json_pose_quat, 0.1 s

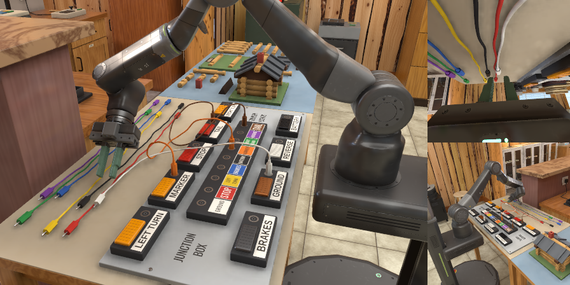R 651 213 50, -10 76 -65, -99 -13 0, 21. Base. Camera 181 868 532, 26 -85 -46, -96 -30 0
{"arm": {"position": [0.651, 0.213, 0.050], "rotation": [0.278, -0.683, 0.597, 0.316], "gripper": 0.021}, "base": [0.000, 0.000, 0.000]}

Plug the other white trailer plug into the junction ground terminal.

{"arm": {"position": [0.647, 0.240, 0.038], "rotation": [0.275, -0.683, 0.596, 0.319]}}
